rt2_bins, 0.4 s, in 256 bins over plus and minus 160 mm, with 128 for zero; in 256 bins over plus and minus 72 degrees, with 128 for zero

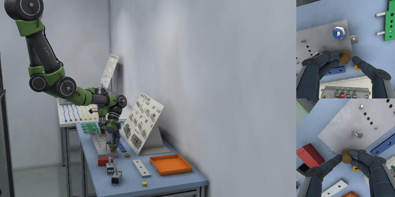R 456 -63 860, 0 0 -100, 61 80 0, 13, tips 0 -15 145, 12 15 146, -12 15 146. L 458 258 862, 0 0 -100, 30 95 0, 28, tips 0 23 145, 12 -22 147, -12 -21 146. Base. Camera 172 -1632 1453, 29 94 -21, 96 -29 0

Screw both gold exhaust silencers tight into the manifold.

0 129 128 128 128 128 171 221 128 117 132 128 137 131 128 139 131 128 128 127 128 128 127 255 128 119 126 128 136 126 128 135 126 128 128 128
